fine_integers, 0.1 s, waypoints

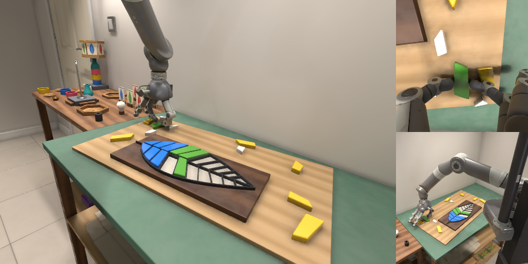R 470 530 27, 0 0 -100, -51 86 0, 31, tips 0 -29 158, 30 123 159, 0 26 160, -30 125 157. Base. Camera 356 -275 339, 31 87 -39, 95 -31 6
47023,52990,2708,8332,-30264,24,3110,0,-2872,15833,3035,12276,15879,0,2569,15977,-3034,12487,15663,0,0,0

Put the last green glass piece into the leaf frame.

47024,52990,2679,8493,-30321,-20,3109,0,-2913,15840,3034,12471,15772,0,2545,15964,-3034,12571,15656,-1,1,3
